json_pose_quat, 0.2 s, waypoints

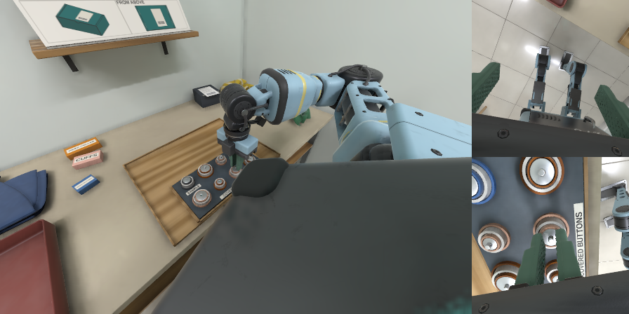R 349 -364 62, 1 1 -100, -98 17 0, 14. L 345 122 320, 0 0 -100, 0 -100 0, 110. Base. Head -60 45. Camera 178 -70 440, 36 -61 -71, -86 -51 0
{"right": {"position": [0.349, -0.364, 0.062], "rotation": [0.005, -0.642, 0.766, 0.001], "gripper": 0.014}, "left": {"position": [0.345, 0.122, 0.320], "rotation": [0.000, 1.000, 0.000, 0.000], "gripper": 0.110}, "base": [0.000, 0.000, 0.000], "head": [-1.039, 0.790]}

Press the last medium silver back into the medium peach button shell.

{"right": {"position": [0.362, -0.345, 0.142], "rotation": [0.006, -0.645, 0.764, -0.001], "gripper": 0.015}, "base": [0.000, 0.001, 0.000], "head": [-1.039, 0.788]}
